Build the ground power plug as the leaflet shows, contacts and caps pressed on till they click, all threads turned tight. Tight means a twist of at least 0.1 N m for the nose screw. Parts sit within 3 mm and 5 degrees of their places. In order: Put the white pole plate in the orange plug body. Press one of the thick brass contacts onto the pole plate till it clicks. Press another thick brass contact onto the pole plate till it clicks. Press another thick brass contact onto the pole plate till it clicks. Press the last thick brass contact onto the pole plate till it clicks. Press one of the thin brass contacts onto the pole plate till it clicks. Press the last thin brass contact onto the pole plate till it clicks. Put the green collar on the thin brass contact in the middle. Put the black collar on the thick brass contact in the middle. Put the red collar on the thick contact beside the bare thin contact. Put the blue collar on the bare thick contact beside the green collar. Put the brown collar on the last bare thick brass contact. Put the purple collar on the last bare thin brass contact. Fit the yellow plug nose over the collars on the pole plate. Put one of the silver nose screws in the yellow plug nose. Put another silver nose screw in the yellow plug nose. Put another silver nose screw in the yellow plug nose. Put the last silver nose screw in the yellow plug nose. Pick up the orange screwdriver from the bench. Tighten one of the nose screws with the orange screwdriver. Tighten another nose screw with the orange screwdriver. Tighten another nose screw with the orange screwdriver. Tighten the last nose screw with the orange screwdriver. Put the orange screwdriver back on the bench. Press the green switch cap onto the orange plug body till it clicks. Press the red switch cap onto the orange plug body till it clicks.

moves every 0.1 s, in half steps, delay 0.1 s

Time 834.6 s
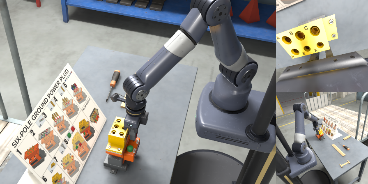C542 R508744449500600500527500596021e561626478

R502518501
R502512501
hold
hold
hold
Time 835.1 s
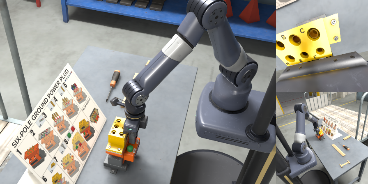C542 R508749449501600500527500596021e558628477

R500496503500500500510
R502498501500500500508
R502498501
hold
hold
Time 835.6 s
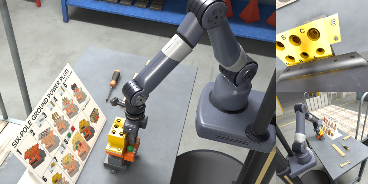C542 R508749449501600500527500596029e558628477

R502492501
R502486501
R502484501
R500486503
hold
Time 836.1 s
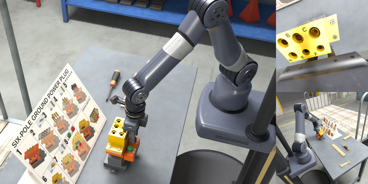C542 R508746449501600500527500596029e559627478

R502496501
R502498501500500500471
hold
hold
hold
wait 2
